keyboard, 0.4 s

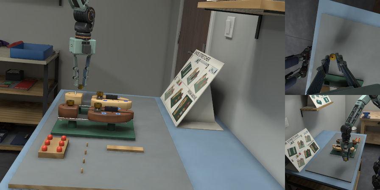R -232 326 1390, 0 100 1, 84 -1 54, 25. Base. Camera 1229, 3 25 97, 99 -10 0

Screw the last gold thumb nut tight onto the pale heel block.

> d6 r25 s79 q41 x12
